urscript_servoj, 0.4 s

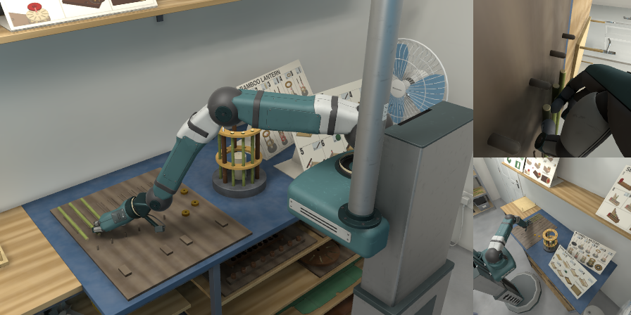R joints -38 78 73 -33 -65, 651 439 867, 80 -7 -60, 9 100 1, 5, tips 18 33 107, 18 62 108, 6 43 74. Torso joints 778. Base. Camera -541 906 1764, 67 -56 -48, -65 -76 -2
servoj([-0.6717, 1.3597, 1.2762, -0.5690, -1.1419])
rq_move(243)
set_thumb([0.018, 0.033, 0.107])
set_index([0.018, 0.062, 0.108])
set_middle([0.006, 0.043, 0.074])
set_torso([0.778])
set_base([0.000, 0.000, 0.0000])

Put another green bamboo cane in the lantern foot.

servoj([-0.6717, 1.3615, 1.2734, -0.5656, -1.1438])
rq_move(255)
set_thumb([0.018, 0.037, 0.107])
set_index([0.019, 0.052, 0.108])
set_middle([0.007, 0.044, 0.074])
set_base([0.000, 0.000, 0.0003])
